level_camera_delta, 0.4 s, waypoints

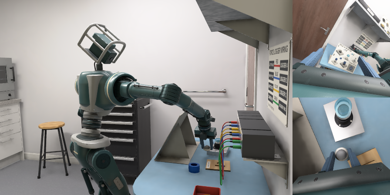R 332 463 1409, 17 94 29, 86 0 -51, 40. L -132 136 1969, 90 7 -43, -38 -36 -85, 110. Base. Camera 528, 0 12 99, 100 3 0

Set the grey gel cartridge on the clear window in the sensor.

R540444540500520500494 L500500500
